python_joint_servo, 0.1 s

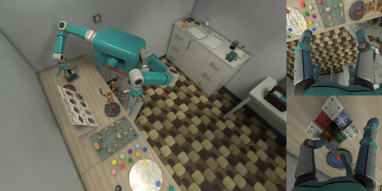R joints -27 87 -7 113 74 -61 -45, 235 -546 122, 1 -1 -100, 44 90 -1, 48, tips 0 -31 123, 92 0 113, 0 30 122, -96 0 109. L joints 87 74 -51 95 -73 115 -46, 431 350 518, 0 0 -100, -1 -100 0, 126, tips 0 73 123, 73 0 123, 0 -73 123, -73 0 123. Torso joints 563. Base. Camera 887 543 1321, -52 -16 -84, -39 92 7
right.servo_j([-0.465, 1.518, -0.118, 1.969, 1.296, -1.057, -0.791])
right.gripper.move(0.048)
right.move_thumb(0.000, -0.031, 0.123)
right.move_index(0.092, 0.000, 0.113)
right.move_middle(0.000, 0.030, 0.122)
right.move_ring(-0.096, 0.000, 0.109)
left.servo_j([1.526, 1.300, -0.894, 1.652, -1.277, 2.007, -0.795])
left.gripper.move(0.126)
left.move_thumb(0.000, 0.073, 0.123)
left.move_index(0.073, 0.000, 0.123)
left.move_middle(0.000, -0.073, 0.123)
left.move_ring(-0.073, 0.000, 0.123)
torso.move(0.563)
base.move(0.000, 0.000, 0.000)

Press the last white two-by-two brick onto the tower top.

right.servo_j([-0.639, 1.607, 0.072, 2.041, 1.377, -1.039, -0.761])
right.gripper.move(0.052)
right.move_thumb(0.000, -0.032, 0.123)
right.move_index(0.095, 0.000, 0.109)
right.move_middle(0.000, 0.033, 0.122)
right.move_ring(-0.095, 0.000, 0.109)
left.servo_j([1.519, 1.304, -0.894, 1.659, -1.278, 2.001, -0.796])
torso.move(0.566)
